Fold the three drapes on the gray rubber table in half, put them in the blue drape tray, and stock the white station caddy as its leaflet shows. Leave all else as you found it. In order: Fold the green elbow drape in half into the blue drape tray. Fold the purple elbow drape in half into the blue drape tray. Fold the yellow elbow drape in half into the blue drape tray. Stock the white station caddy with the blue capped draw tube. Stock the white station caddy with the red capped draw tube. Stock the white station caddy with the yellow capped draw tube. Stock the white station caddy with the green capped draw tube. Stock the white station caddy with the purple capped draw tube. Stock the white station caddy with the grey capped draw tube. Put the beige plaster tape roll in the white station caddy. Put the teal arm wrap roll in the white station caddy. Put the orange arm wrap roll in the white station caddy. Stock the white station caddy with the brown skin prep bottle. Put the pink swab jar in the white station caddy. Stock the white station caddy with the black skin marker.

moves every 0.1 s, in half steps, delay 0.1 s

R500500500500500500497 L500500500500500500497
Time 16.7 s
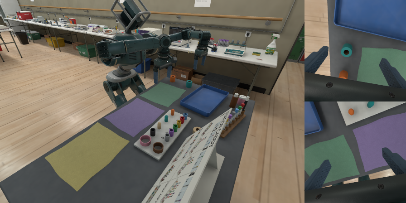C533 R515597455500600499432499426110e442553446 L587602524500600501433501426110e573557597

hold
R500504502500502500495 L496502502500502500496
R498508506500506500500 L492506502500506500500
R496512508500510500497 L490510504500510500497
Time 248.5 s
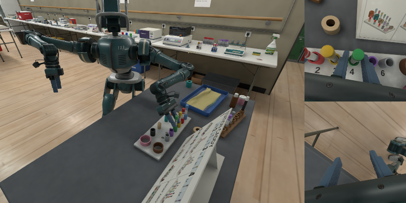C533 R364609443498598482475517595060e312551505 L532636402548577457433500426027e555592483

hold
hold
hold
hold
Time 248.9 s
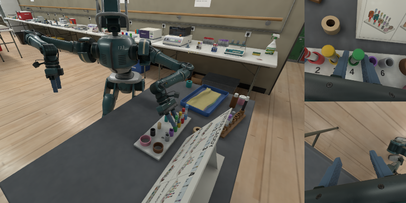C533 R364609443498598482475517595060e312551505 L532636402548577457433500426027e555592483

L498498502
L496494502
L494488504
L492482508
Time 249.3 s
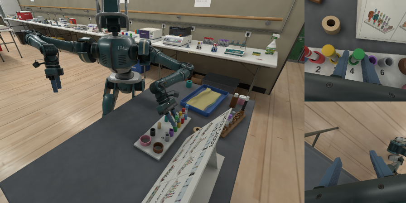C533 R364609443498598482475517595060e312551505 L532635402548577457433500426027e555592483

L490478510
L490478510
L490482508
L494488508
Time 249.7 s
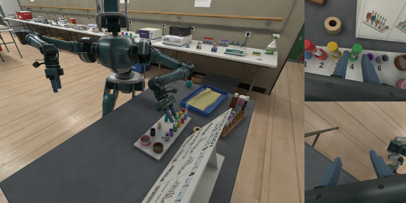C533 R364609443498598482475517595060e312551505 L530630404548576457433500426027e555591483

L496492504
hold
hold
hold
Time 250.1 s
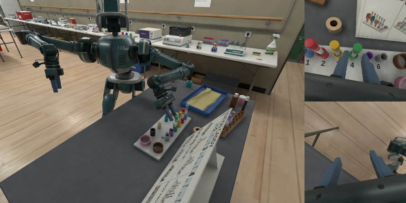C533 R364609443498598482475517595060e312551505 L529629405548576457433500426027e555591483

L500494500
L500484500
L500474500
L502468500
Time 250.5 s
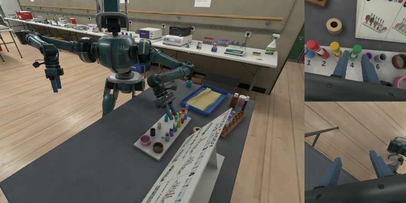C533 R364609443498598482475517595060e312551505 L529626405548577457433500426027e555590482

L504466500
L504466500e502482498
L504472500
L506480502
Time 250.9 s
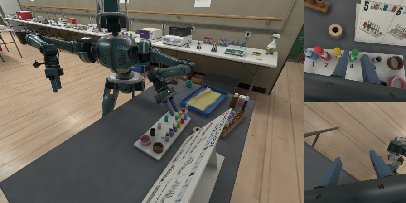C533 R364609443498598482475516595060e312551505 L530619405548576457433500426027e556588482

L510490500
L516496500
L526500503
L534502503500502500500
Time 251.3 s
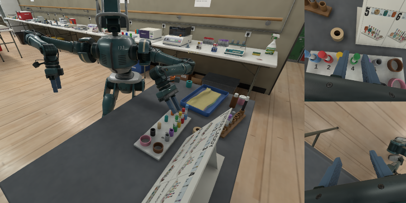C533 R364609443498598482475517595060e312551505 L532617405548576457433500426027e557586483

L542500503500504502500
L550500505500504500500
L556500506500504500500
L558500506500504500500
